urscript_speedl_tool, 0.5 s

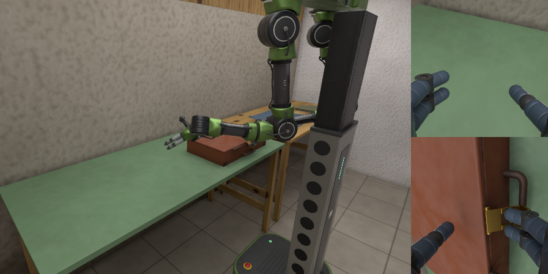R 281 553 1456, -42 82 39, 60 57 -56, 62, tips 0 -40 145, 12 39 147, -12 38 147. L -140 435 1081, -71 59 38, 49 2 87, 74, tips 0 46 146, 12 -45 147, -12 -45 147. Base. Camera 665, 1 35 94, 100 -2 0

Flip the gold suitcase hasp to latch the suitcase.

speedl(in_tool([0.001, -0.001, 0.022, 0.00, 0.00, 0.00]), a=5) # right
rq_move(129) # right
set_thumb([0.000, 0.000, 0.000]) # right
set_index([0.000, 0.000, 0.000]) # right
set_middle([0.000, 0.001, -0.002]) # right
speedl(in_tool([0.000, 0.000, 0.000, 0.00, 0.00, 0.00]), a=5) # left
rq_move(106) # left
set_thumb([0.000, 0.000, 0.000]) # left
set_index([0.000, 0.000, 0.000]) # left
set_middle([0.000, 0.000, 0.000]) # left
set_base([0.000, 0.000, 0.000])
